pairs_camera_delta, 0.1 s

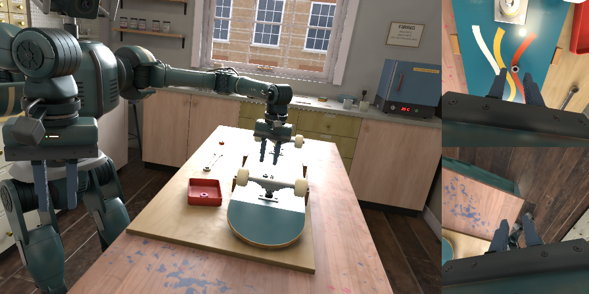R -238 78 484, -10 94 33, -92 3 -38, 26. L 152 40 1049, -11 94 33, -94 -20 27, 31. Base. Camera 492, 10 -94 -32

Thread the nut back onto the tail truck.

R: position x=+0 y=+0 z=+0 | L: position x=-2 y=+22 z=+18 rotation rx=+0.4 ry=-0.9 rz=-0.2 | base forward=+0 left=+0 turn_left=+0.0
